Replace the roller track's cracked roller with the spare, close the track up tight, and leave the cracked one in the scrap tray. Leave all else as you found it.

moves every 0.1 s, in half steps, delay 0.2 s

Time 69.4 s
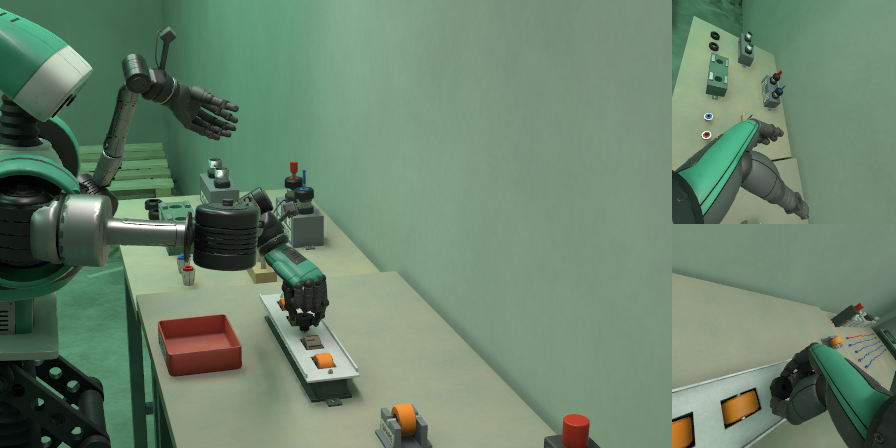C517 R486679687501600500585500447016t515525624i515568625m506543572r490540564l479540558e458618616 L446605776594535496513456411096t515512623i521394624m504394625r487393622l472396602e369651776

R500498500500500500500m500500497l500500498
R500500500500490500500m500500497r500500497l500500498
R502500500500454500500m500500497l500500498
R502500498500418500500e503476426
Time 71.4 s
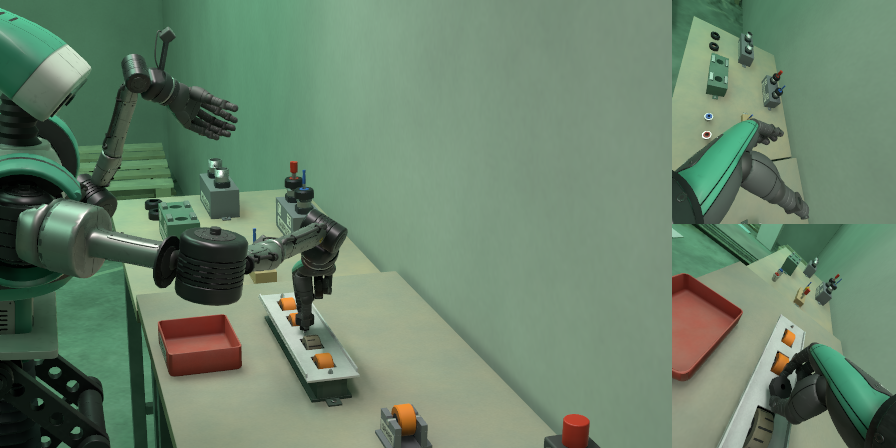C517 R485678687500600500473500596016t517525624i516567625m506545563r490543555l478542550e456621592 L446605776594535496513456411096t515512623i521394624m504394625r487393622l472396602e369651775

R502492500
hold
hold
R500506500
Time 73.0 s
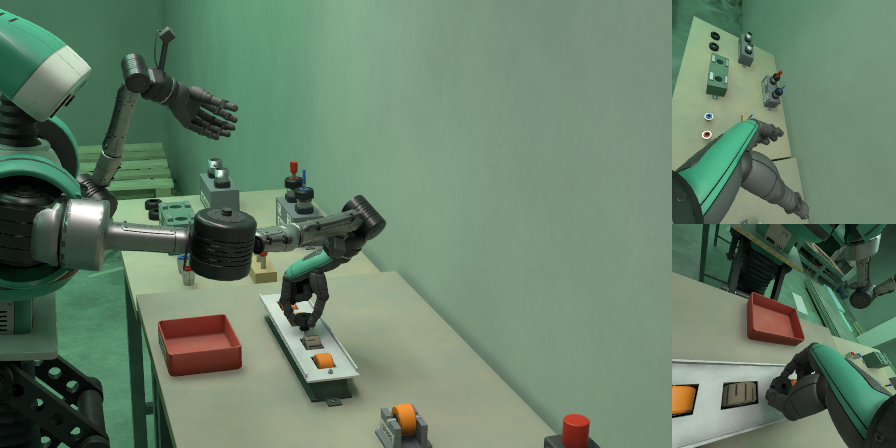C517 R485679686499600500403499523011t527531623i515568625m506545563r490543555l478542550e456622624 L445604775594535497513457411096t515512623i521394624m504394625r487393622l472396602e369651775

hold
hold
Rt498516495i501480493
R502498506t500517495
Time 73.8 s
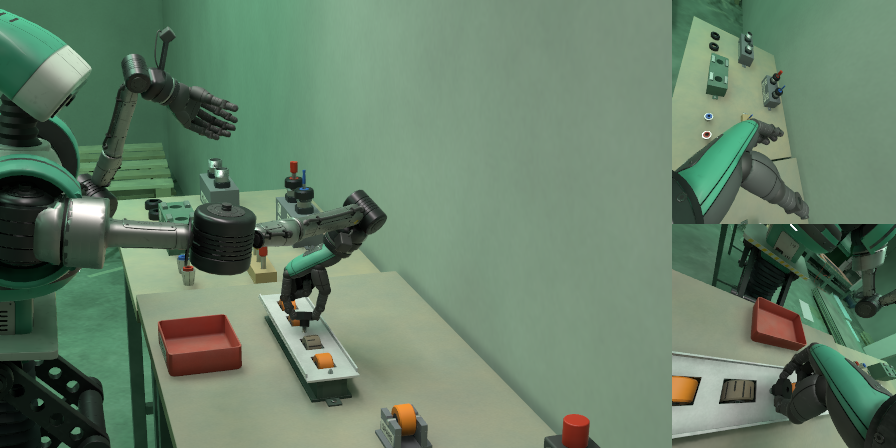C517 R485677686499600499402500520013t511528624i516566625m506545563r490543555l478542550e456621625 L446604776594535496513457411096t515512623i521394624m504394625r487393622l472396602e369651776

R500500496516502499500
R500500494522502500500e507504450
R501500492524500500500
R501500492526500500500
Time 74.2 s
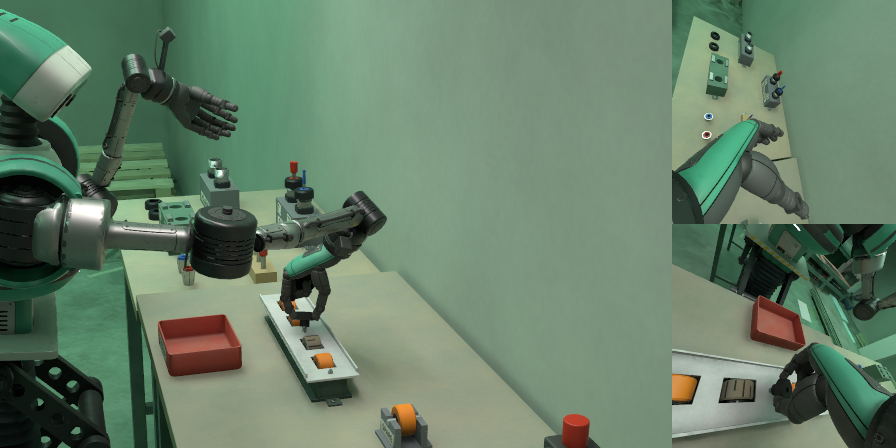C517 R485677686500600507402498520013t511527624i516566625m506545563r490543555l478542550e457622618 L446605776594535496513456411096t515512623i521394624m504394625r487393622l472396602e369651775

R501502492526500500500t503519495i503482494
R501504492526502500500
R501504490524502500500
R499502490524500500500
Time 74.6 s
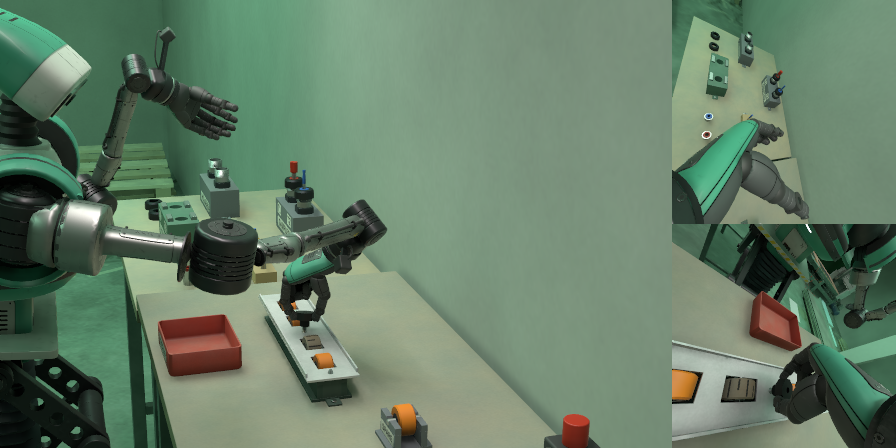C517 R485677684500597525402495519013t511528624i517566625m506545563r490543555l478542550e457625608 L446605776594535496513456411096t515512623i521394624m504394625r487393622l472396602e369651775

R498502494518500499500t504518494
R500502496512500499500t505515495i500486495
R500500498506500500500t504509498i499492498
Rt504507499i499494499
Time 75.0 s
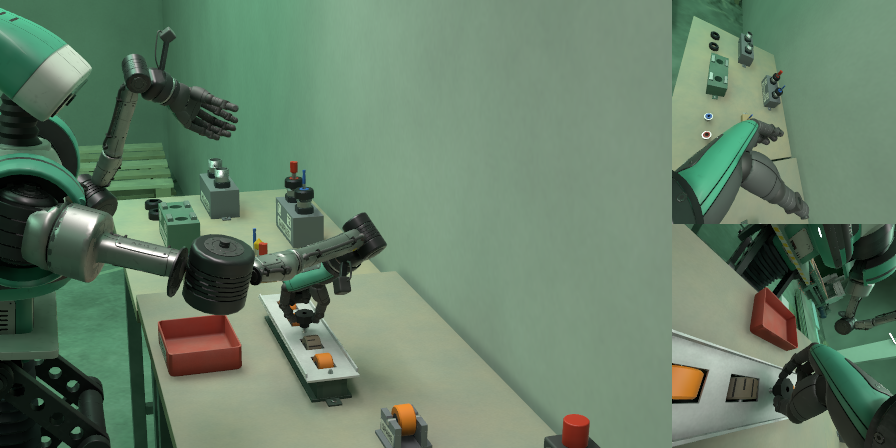C517 R485678683501592539402493519013t512528624i518566625m506545563r490543555l478542550e456628601 L446605776594535496513456411096t515512623i521394624m504394625r487393622l472396602e369651775

Rt502507499
Ri500493498
Rt500510498i501490497
hold
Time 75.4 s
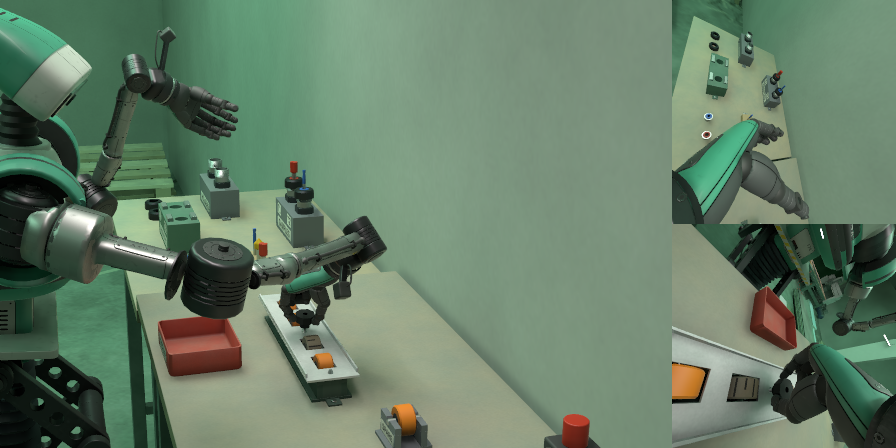C517 R485678683501591541402492519014t515527624i516567625m506545563r490543555l478542550e456629601 L446605776594535496513456411096t515512623i521394624m504394625r487393622l472396602e369651775

hold
R500494500
R500486498
R499476490500504500500
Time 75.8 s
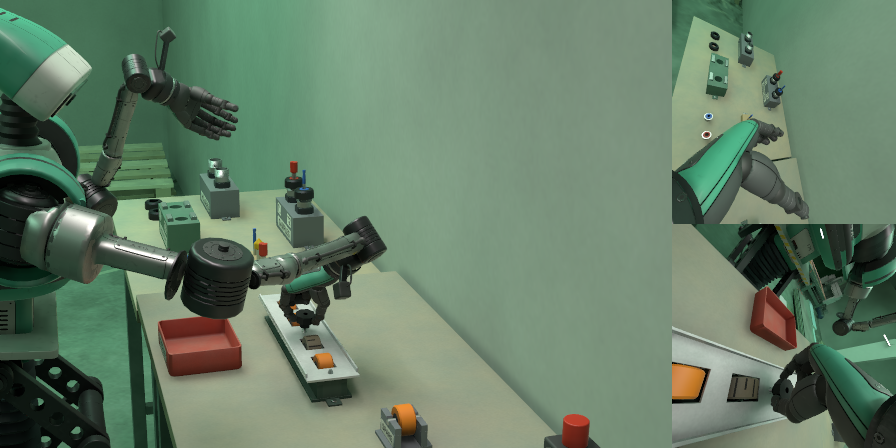C517 R485678683501591541402492519014t515527624i515566625m506545563r490543555l478542550e456629601 L446605776594535496513456411096t515512623i521394624m504394625r487393622l472396602e369651775

R499472480500508500500e498484468
R499476458498518500500
R498486438496528502500
R499494424494534502500t502512497i501490498
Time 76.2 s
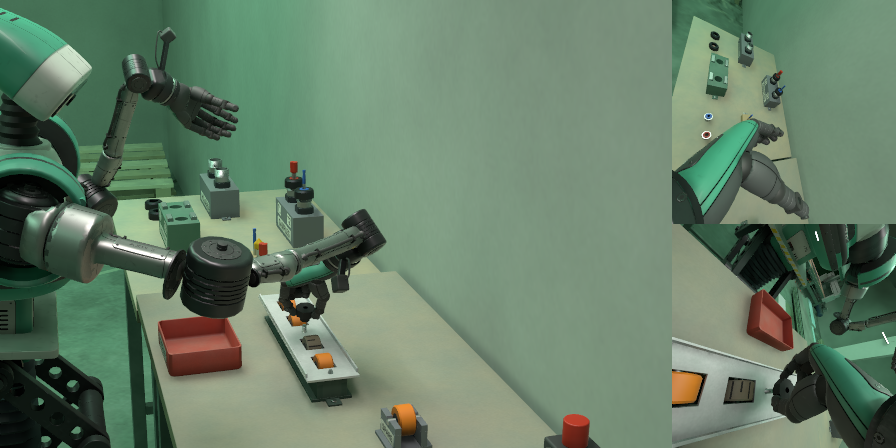C517 R485673680503591540403493523014t514527624i516566625m506545563r490543555l478542550e456626594 L446605776594535496513456411096t515512623i521394624m504394625r487393622l472396602e368651775

R500498420494538502500t502510498i501491498
R498500420494538502500e460488407
R497498422494536502500e458482415
R499498422494536502500
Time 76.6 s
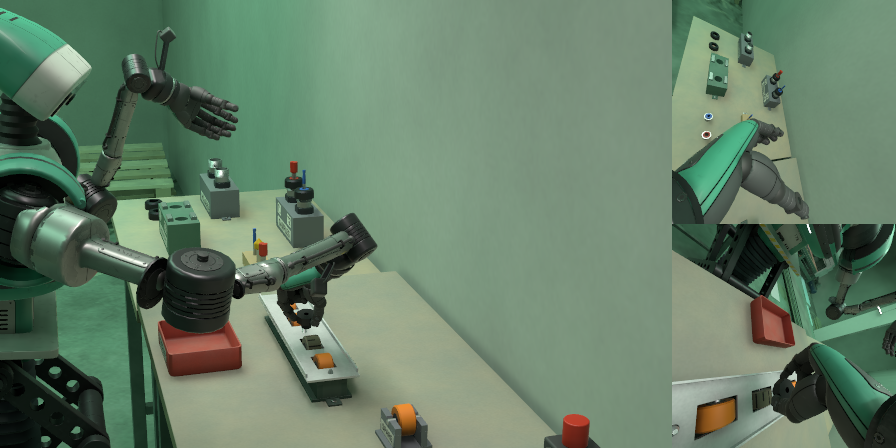C517 R485672664512593534412494547014t515527624i515567625m506545563r490543555l478542550e449625574 L446605776594535496513456411096t515512623i521394624m504394625r487393622l472396602e369651775

R500498420494538500500t501511497i501490497
R500498420494538502500t501513497i501487497
R498500420494536502500t502516496i502485496
R500502420494536502500t502518495i503483495
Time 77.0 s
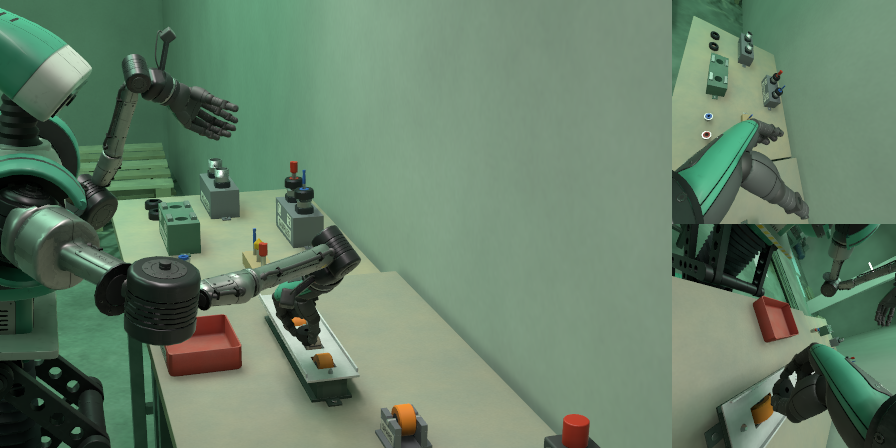C517 R486671647520594526429496570014t515527624i515567625m506545563r490543555l478542550e438622558 L446605776594535496513456411096t515512623i521394624m504394625r487393622l472396602e369651775

R499504424494536502500t501515496i502486496
R499518434496536502500t501517495i502484495
R498534444496534500500t502519494i503482494
R497554456498532500500t502516495i503484495
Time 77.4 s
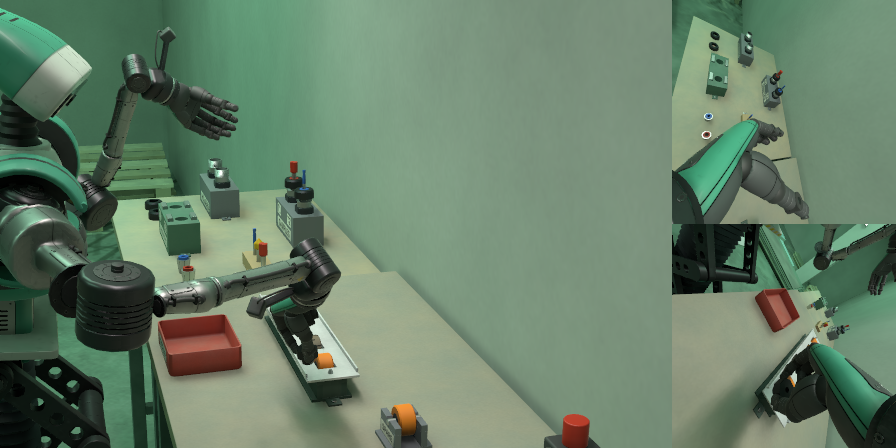C517 R485672630525596516450498587013t515528624i515566625m506545563r490543555l478542550e426618547 L446605776594535496513456411096t515512623i521394624m504394625r487393622l472396602e369651775

R498562466500530500500t501510498i501490498
R498554474500522500500t501509498i501491498
R499536482500514500500i501491498
R499518492500508500500
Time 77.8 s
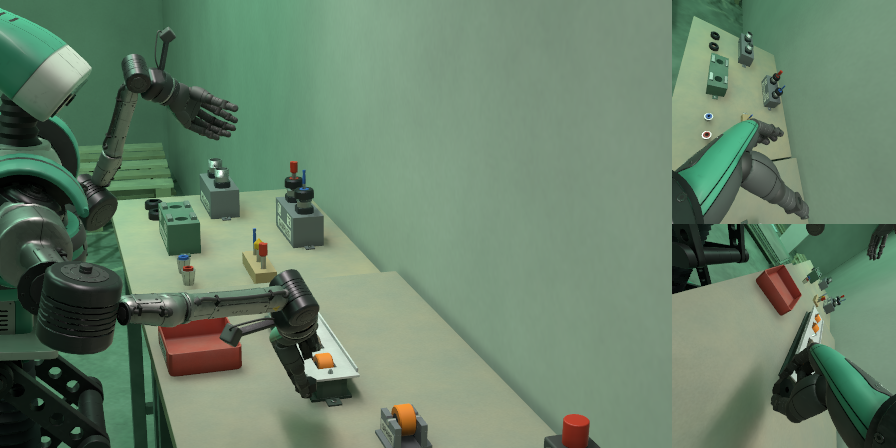C517 R485684621527596509471499596014t515527624i515567625m506545563r490543555l478542550e419618543 L446605776594535496513456411096t515512623i521394624m504394625r487393622l472396602e369651775

Rt501509498
hold
Ri501491498
hold
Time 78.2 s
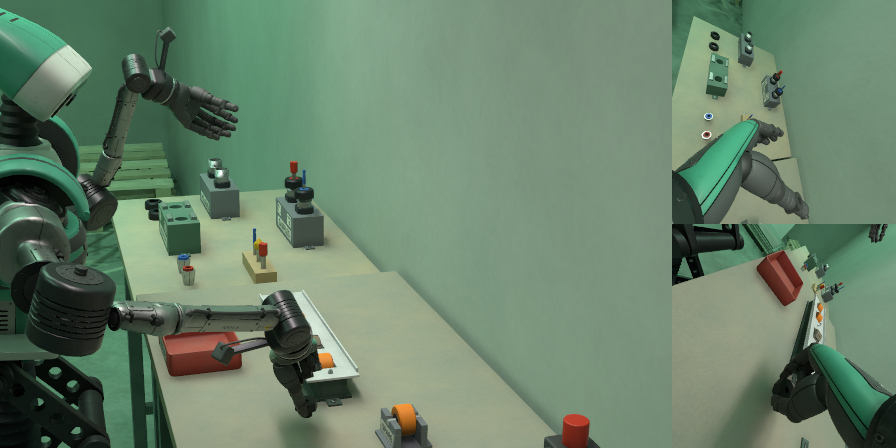C517 R485687619528596508476499597014t515527624i515567625m506545563r490543555l478542550e418618543 L446605776594535496513456411096t515512623i521394624m504394625r487393622l472396602e369651775

hold
R500504500 L505504492504504502500
R500508500 L513510483508510505500e485490507
R500512500 L524518468511518509500e469474520
R500514500 L533524456515522513500e460458531
R498514500 L538530448519526513500e462448531
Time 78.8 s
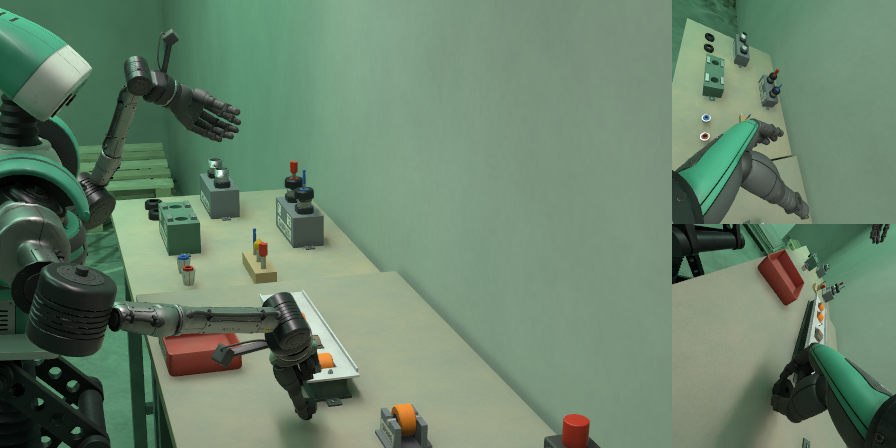C517 R485689619528596508476499597014t515527624i515567625m506545563r490543555l478542550e419618543 L449607772592538492508461408096t515512623i521394624m504394625r487393622l472396602e365648777

R500510500t501506499i501494499 L538532445521530514500e476454524
R500506502t500502500i500498500 L538534441521530515500e499470516
R500504502t500499500i500501500 L538536441521530515500
Rt500499500i500501500 L538536441521530515500
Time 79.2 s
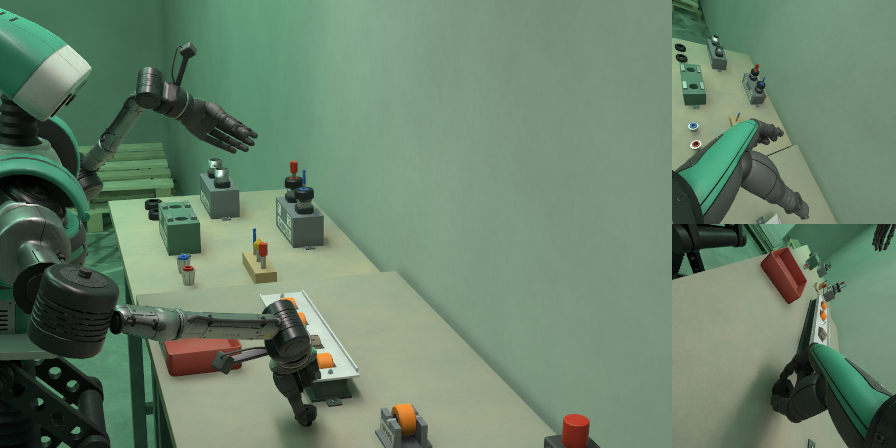C517 R485691619528596508476499597015t515527625i516567626m506545563r490543555l478542550e419619543 L456615760584550480492475403096t515512623i521394624m504394625r487393622l472396602e361639783

Rt500498500i500502500 L538536441519530515500
Rt500498500i500503500 L536536442521530515500
Rt500494500i500506500m500499502r500499501l500499501 L534538442521530513500
Rt500492500i500508500m500499505r500499502l501497503 L532538442521530514500
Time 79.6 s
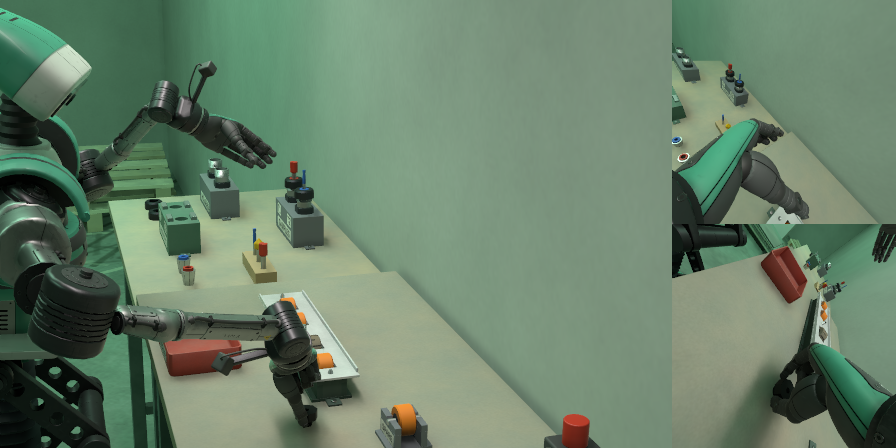C517 R485691619528596508476499597018t515525625i515570626m506545563r490543555l478542550e419619544 L464623747572563472473487404096t515512623i521394624m504394625r487393622l472396602e369639782

Rm500498507r500499505l500499504 L530538442519530515500
R500492498m500499507r500497505l501499506 L528538442519530515500
R500484498m500500506r500499506l501499505 L528540442521530515500
R500472500l500500503 L526540442521528514500
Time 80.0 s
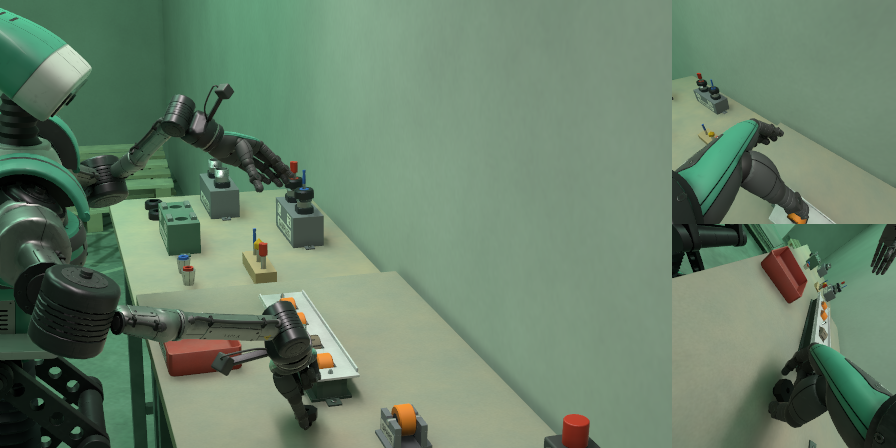C517 R485691619528596508476499597028t515517625i515577626m506543570r490541560l478540555e419618543 L470632735558575467454497411096t515512623i521394624m504394625r487393622l472396602e378641778

R500462502r500501503l500500502 L524540442519528513500
R500458500m500500501r500500502 L524542444519528513500
R500458500 L524542444521530515500
R500466500r500499501l501500501 L522542443521530515500
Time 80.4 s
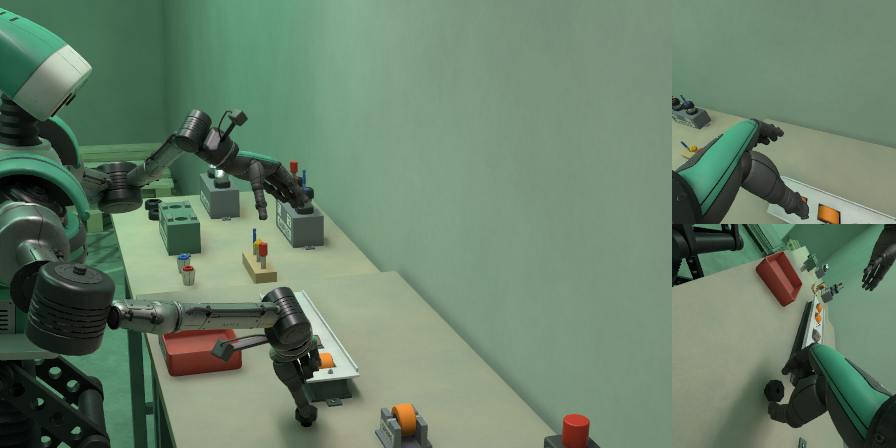C517 R485684619528596508476499597029t515517625i515577626m506544574r490541565l478539559e418617543 L475642723542585469436504423096t515512623i521394624m504394625r487393622l472396602e387643773

R500480500 L520542443521528514500
R500490500r500500501 L520542445521528513500e538496475
L520542445519528515500
L520542445519528515500
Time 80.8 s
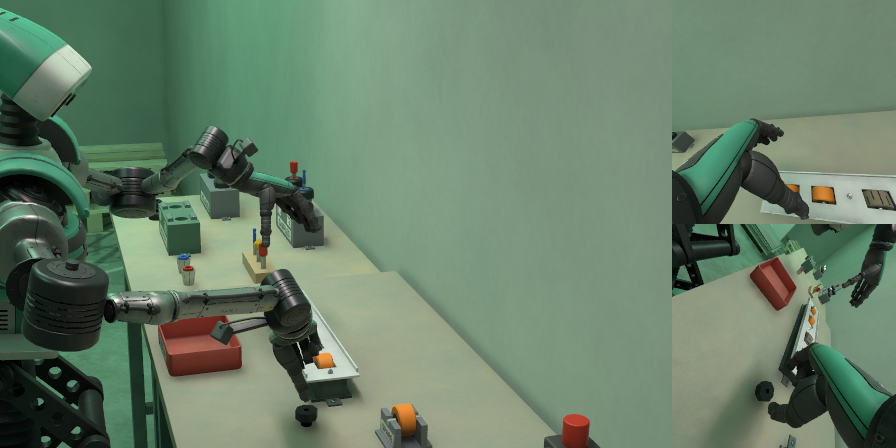C517 R485679619528596508476499597029t515517625i515577626m506543574r490540566l479539560e417616542 L479652711526593475420506440096t515512623i521394624m504394625r487393622l472396602e396643767

L518544443519528513500
L518546441519526511500
L518550439517524511500
L518548439515522511500
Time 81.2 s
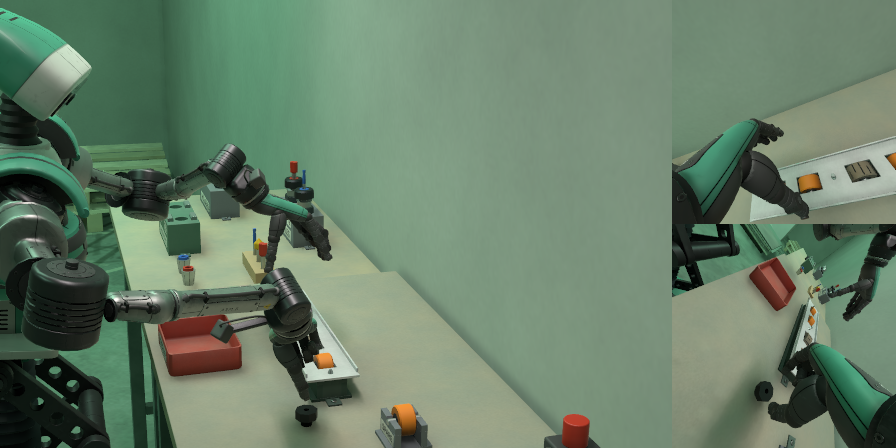C517 R485679619528596508476499597029t515517625i515577626m506543574r490540566l479539560e417616542 L482662700511598485409504458096t515512623i521394624m504394625r487393622l472396602e404643760

L516544443513520511500
L511534457510516507500
L508522472506510504500
L503510488
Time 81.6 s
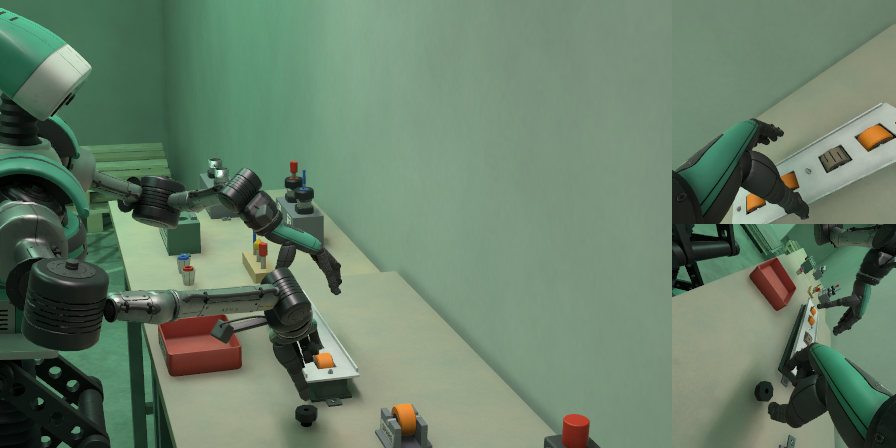C517 R485679619528596508476499597029t515517625i515577626m506543574r490540566l479539560e417616542 L485671688502600494404500472096t515512623i521394624m504394625r487393622l472396602e411644751

L500502496
hold
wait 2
L498508502
L496522502e496502506
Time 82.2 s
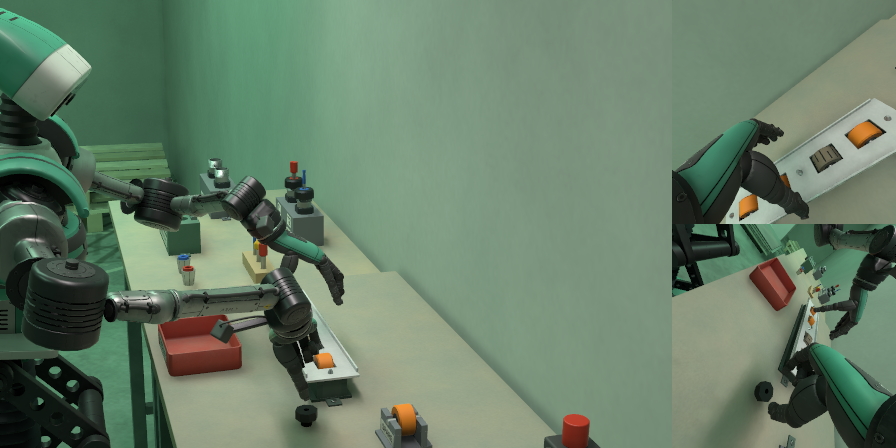C517 R485679619528596508476499597029t515517625i515577626m506543574r490540566l479539560e417616542 L486673687501600495403500474096t515512623i521394624m504394625r487393622l472396602e412644749

L496536502500498500500
L496544504
L496544504500498500500
L498540502
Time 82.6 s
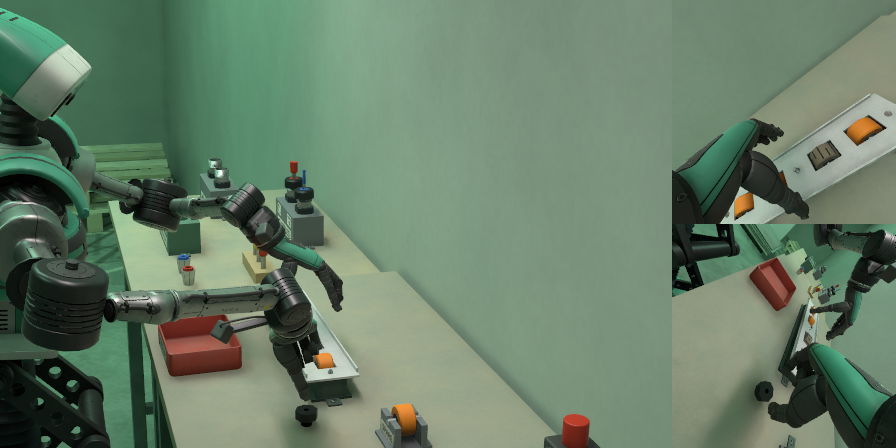C517 R485679619528596508476499597029t515517625i515577626m506543574r490540566l479539560e417616542 L485678687501600495404500473096t515512623i521394624m504394625r487393622l472396602e410646750

L500528500
L500518500
L500508500
hold
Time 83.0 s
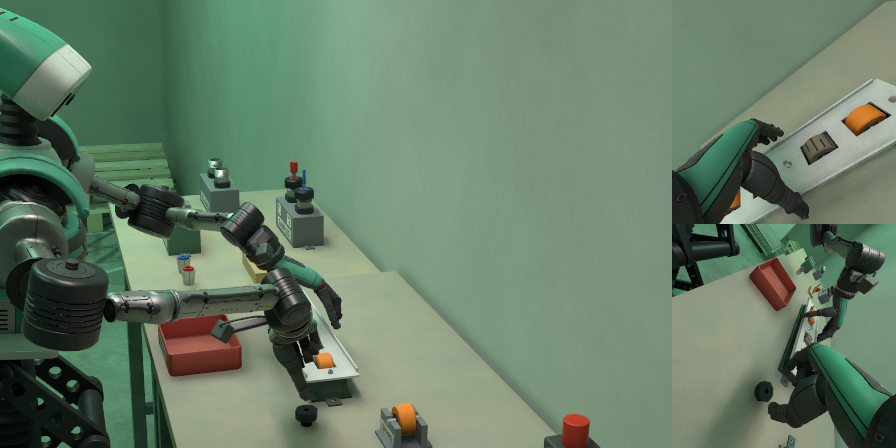C517 R485679619528596508476499597029t515517625i515577626m506543574r490540566l479539560e417616542 L485686687501600495404500473096t515512623i521394624m504394625r487393622l472396602e408649750

hold
Lt500495501i500505501m500506500r500506500l500504502
Lt500489501i500511501m500511500r500511500l500508504
Lt500492501i500509501m500512500r500512500
Lt500494500m500505500r500505500l500505502
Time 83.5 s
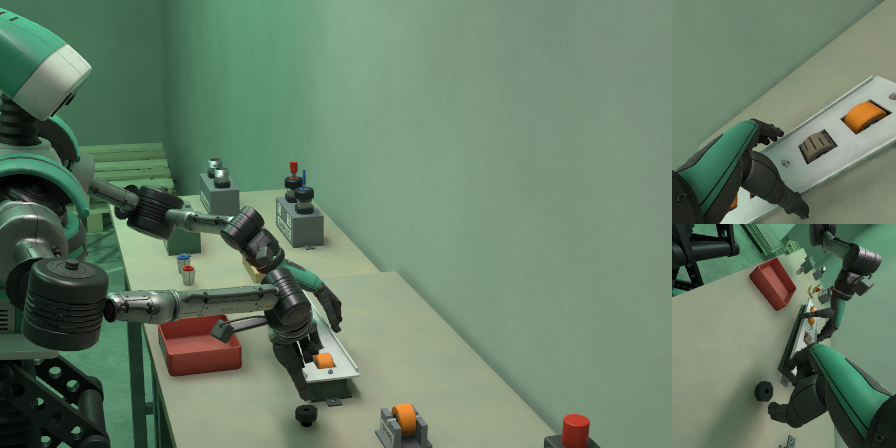C517 R485679619528596508476499597029t515517625i515577626m506543574r490540566l479539560e417616542 L485686687501600495404500473096t515509624i521398625m504397625r488397622l472398604e408649750

Lt500492502i500503501m500501500r500501500l501504502
Lt500475502i500511501m500504500r500502500
Lt501460499i499519501m500509500r500504501
Lt502457497i499522501m500511500r500506501
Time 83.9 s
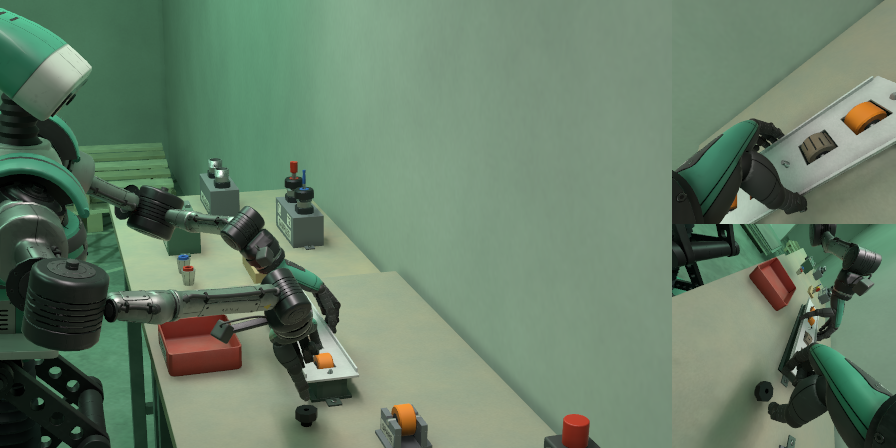C517 R485679619528596508476499597029t515517625i515577626m506543574r490540566l479539560e417616542 L485686687501600495404500473087t515505624i521403626m504403625r487403621l472405607e408649750

R500500500 Lt502458497i499523501m500512500
hold
Li500523501
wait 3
L500496500
L500490500
L500484500
L500480500
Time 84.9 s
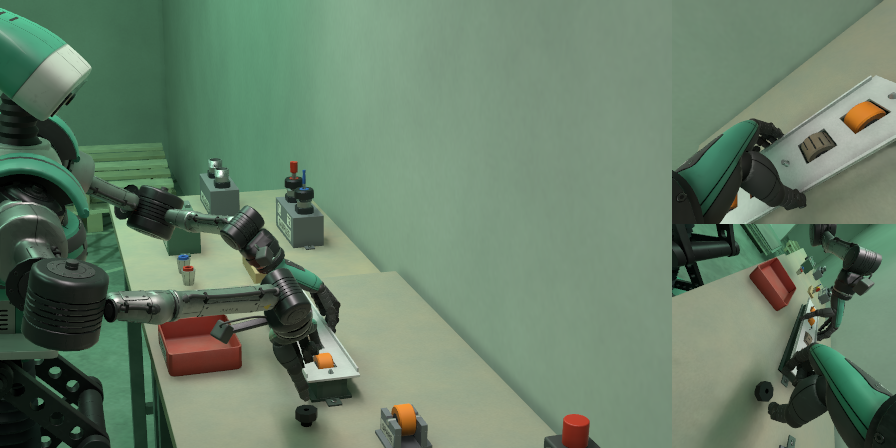C517 R485679619528596508476499597029t515517625i515577626m506543574r490540566l479539560e417616542 L484686687501600495404499473084t516502625i521403625m504403625r487403622l473406608e408649750

L498478500
L498476500
L500480500t500459497
L500486500
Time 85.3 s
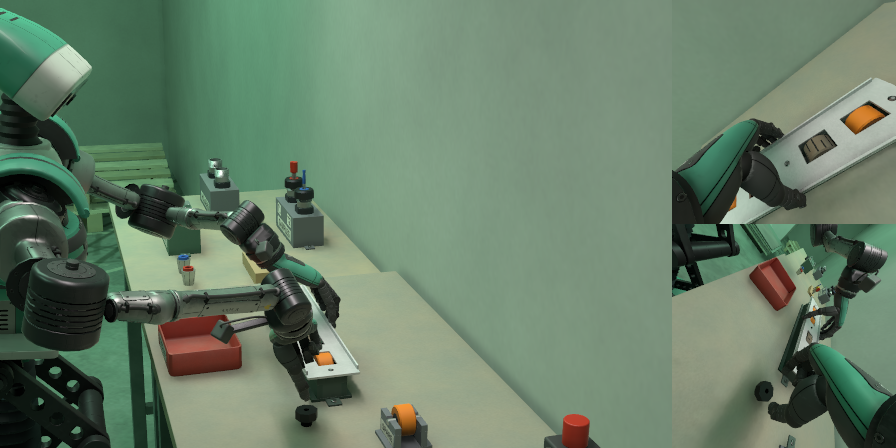C517 R485679619528596508476499597029t515517625i515577626m506543574r490540566l479539560e417616542 L484683687501600495404500473084t516502625i521403625m504403625r487403622l473406608e409648750

hold
hold
hold
L498490500
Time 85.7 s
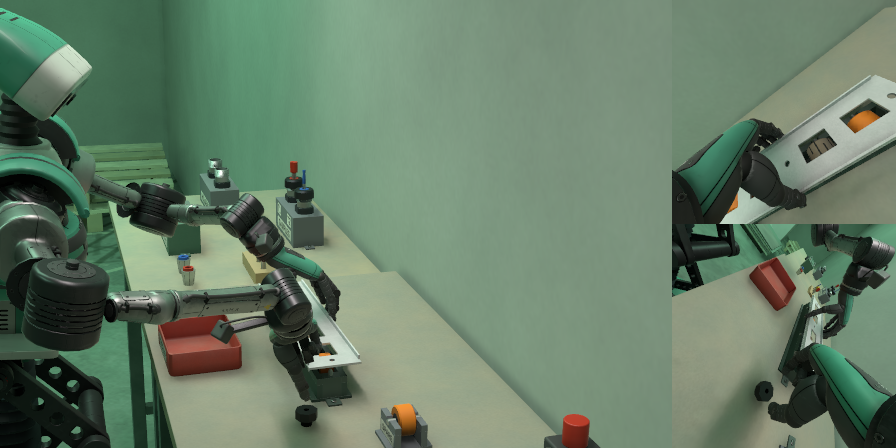C517 R485679619528596508476499597029t515517625i515577626m506543574r490540566l479539560e417616542 L485681687501600495404500473084t516502625i521403625m504403625r487403622l473406608e409647750

L498480500
L498464502
L497450510e509478509
L494446532e500474526
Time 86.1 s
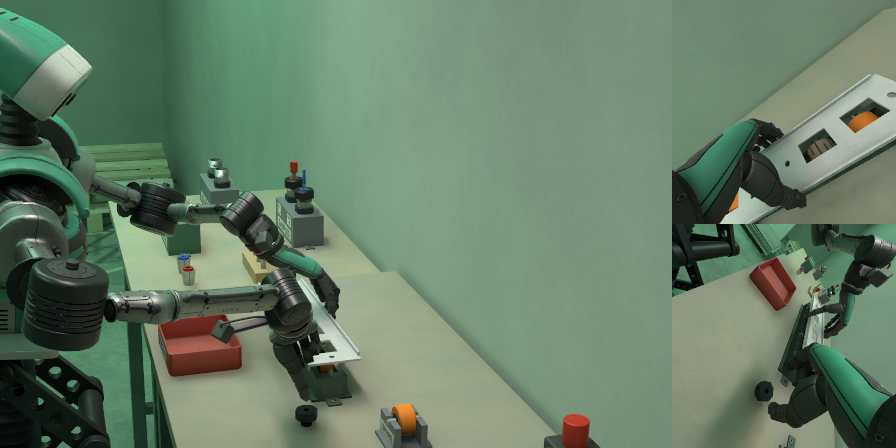C517 R485679619528596508476499597029t515517625i515577626m506543574r490540566l479539560e417616542 L484678687501600495404500473084t516502625i521403625m504403625r487403622l473406608e410646750

Rt500501500i499499500 L490454555502500500500
R500496502500504502500 L484464581t499459497m501513500r501506500
R502494502500510506500i500499500 L481474601
R504492504501518512500 L480482609502502502500
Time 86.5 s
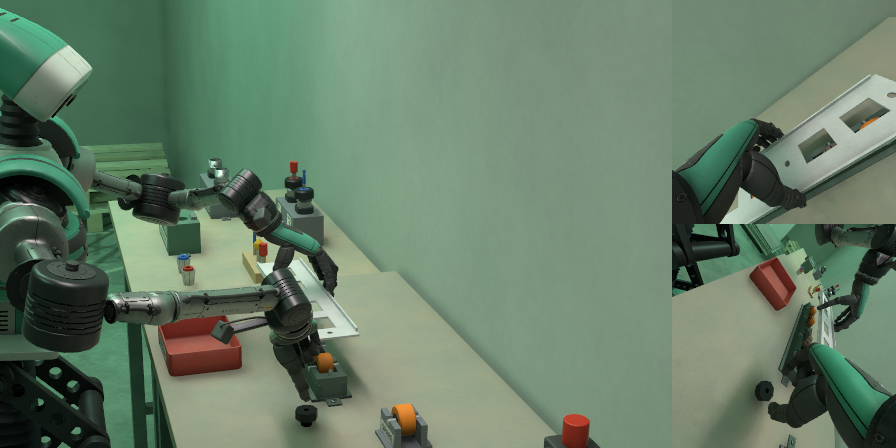C517 R485679619527596508476499597028t515517625i515577626m506543574r490540566l479539560e417616542 L483668695501600496404500472084t516502625i521403625m504403625r487403622l473406608e407642758

R506490506503524516500 L480482609e435478566
R508488507505530518500 L480482609e434474562
R508488505505532518500 L481480607502500500500e432474555
R508490505503532520500 L481484603e435476548
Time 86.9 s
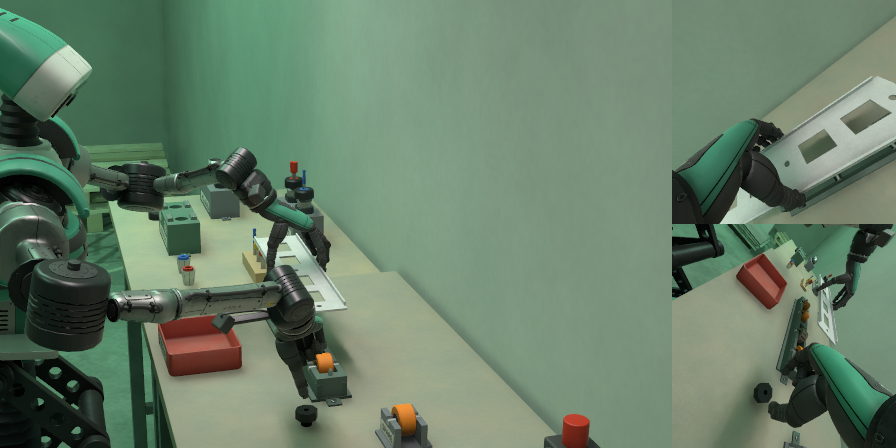C517 R486677620519598506491496599028t515517625i515577626m506543574r490540566l479539560e418616543 L479664719501600496404500473084t515502625i521403625m504403625r488403621l473406608e393638772

R510488505503530520500 L481482595
R508488505503530520500 L485486573
R508488505505532520500 L491488547502500500500
R508488505505532520500 L496494522
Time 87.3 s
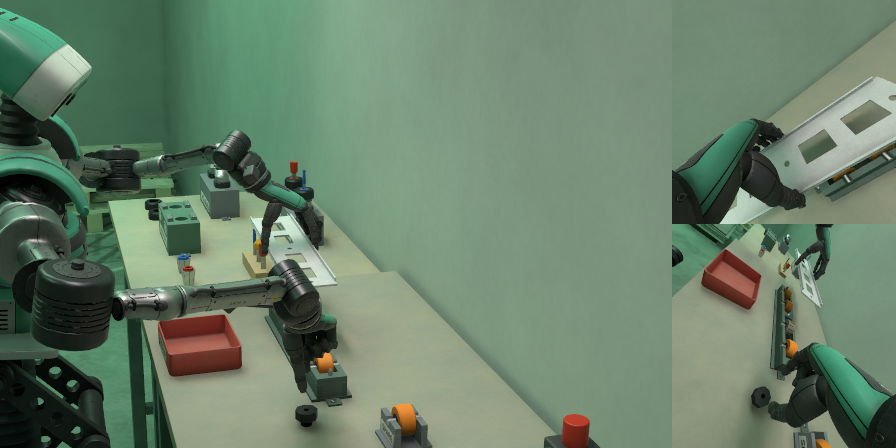C517 R487675621505600505515494599028t515517625i515577626m506543574r490540566l479539560e420616543 L475662740500600497404500473084t515502625i521403625m504403625r488403621l473406608e381633780

R510488503503532520500
R510488503503532520500
R508488507505532520500
R505490514505532518500
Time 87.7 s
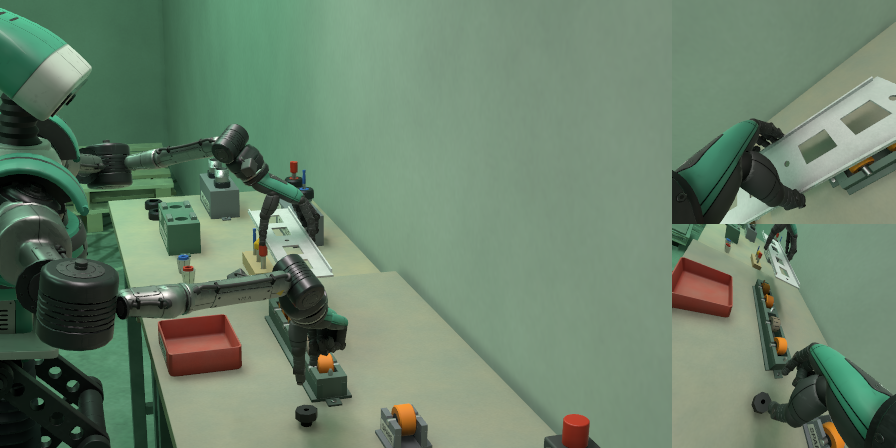C517 R489673622492599508538496592028t515517625i515577626m506543574r490540566l479539560e421616544 L474661744500600498404500474084t515502625i521403625m504403625r488403621l473406608e379633781

R506492524505532516500e510496505
R503494544509532515500e515498509 Lt501460497m500513500r500507501
R502498564511534513500e519502511
R499502576511534511500
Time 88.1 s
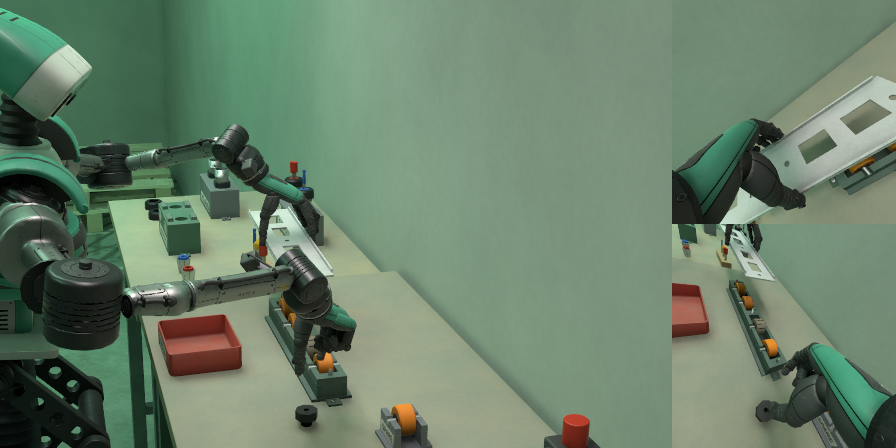C517 R490671626481597516559499580028t515517625i515577626m506543574r490540566l479539560e423616545 L474661744500600498404500474084t515502625i521403625m504403625r488403621l473406608e379633781

R498502582511534509500
R498500586512536507500
R496502586512536507500
R496502586512536507500
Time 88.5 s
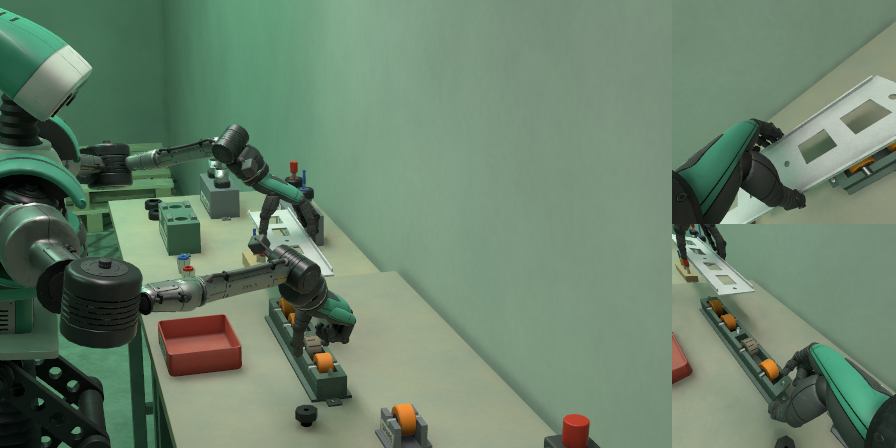C517 R490671643479593529578498563028t515517625i515577626m506543574r490540566l479539560e429618550 L474661744500600498404500474084t515502625i521403625m504403625r488403621l473406608e379633781

R496502584511536509500
R496502582512534507500
R499502574512532507500 Lt502460497
R498502556510526505500
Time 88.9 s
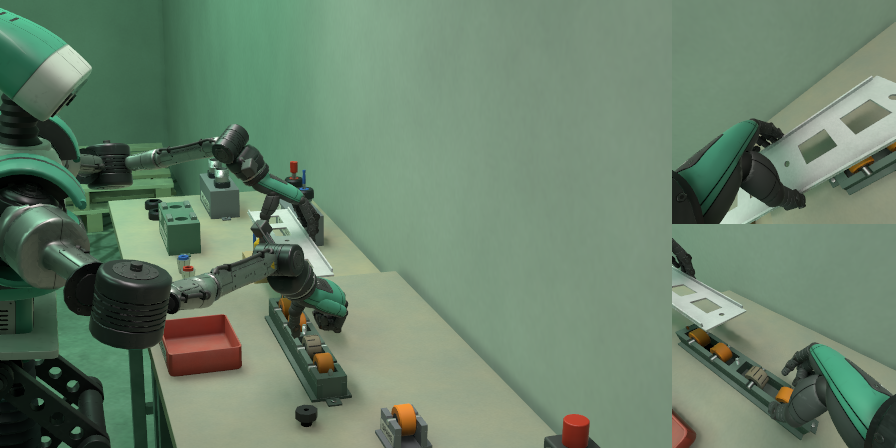C517 R489671662483590541591499541028t515517625i515577626m506543574r490540566l479539560e437622558 L474661744500600498404500474084t515502625i521403625m504403625r488403621l473406608e379633781

R499500536506518502500
R499500516
hold
hold
